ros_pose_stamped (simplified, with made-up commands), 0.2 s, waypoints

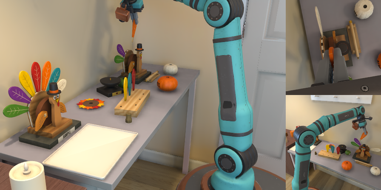R 655 -410 322, -5 -44 -90, -100 6 2, 4. Base. Camera 109 1137 556, 28 -88 -37, -95 -31 2
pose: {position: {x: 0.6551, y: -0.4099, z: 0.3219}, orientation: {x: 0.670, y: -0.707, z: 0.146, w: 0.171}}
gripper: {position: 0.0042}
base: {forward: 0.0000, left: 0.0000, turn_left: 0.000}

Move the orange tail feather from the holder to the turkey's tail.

pose: {position: {x: 0.6789, y: -0.4789, z: 0.3087}, orientation: {x: 0.660, y: -0.716, z: 0.151, w: 0.169}}
gripper: {position: 0.0002}
base: {forward: 0.0001, left: 0.0002, turn_left: 0.000}
